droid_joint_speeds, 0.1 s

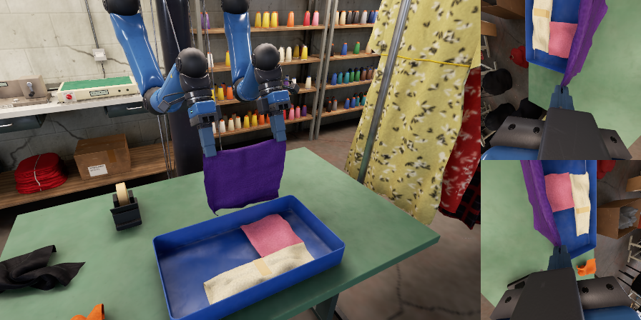R joints -13 28 99 -6 -102 -80, 645 -108 235, 43 0 -90, 90 1 43, 2. L joints -14 28 98 -6 -101 -79, 645 102 235, 43 0 -90, -90 0 -43, 2. Torso joints 716. Base. Camera 1226 -285 548, -79 36 -49, 42 91 -1

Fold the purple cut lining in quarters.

[0.00, -0.07, -0.05, 0.00, 0.11, 0.01, 0.97, 0.01, -0.06, -0.07, 0.01, 0.13, 0.01, 0.97, 0.000, 0.000, 0.000, 0.00]
